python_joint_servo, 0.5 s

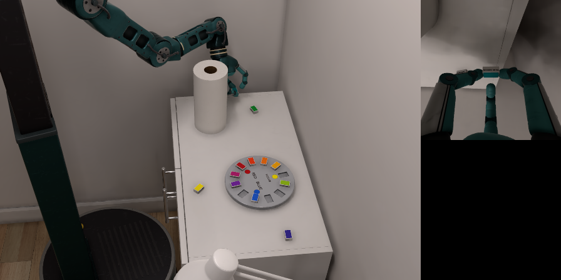R joints -22 33 57 -31 -105 -23, 580 107 52, 44 -9 -89, 60 77 22, 27, tips 0 -24 152, 21 12 152, -15 9 149. Torso joints 741. Base. Camera -79 -1288 1255, 27 67 -69, 93 -37 0
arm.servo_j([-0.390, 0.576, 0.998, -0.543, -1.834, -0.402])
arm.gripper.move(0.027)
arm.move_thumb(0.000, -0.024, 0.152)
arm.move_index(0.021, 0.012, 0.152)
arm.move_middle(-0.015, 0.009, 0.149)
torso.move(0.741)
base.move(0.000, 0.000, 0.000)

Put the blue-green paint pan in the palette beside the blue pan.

arm.servo_j([-0.194, 0.857, 0.569, -0.579, -1.635, -0.513])
arm.gripper.move(0.013)
arm.move_thumb(0.000, -0.018, 0.150)
arm.move_index(0.014, 0.008, 0.149)
arm.move_middle(-0.014, 0.009, 0.149)
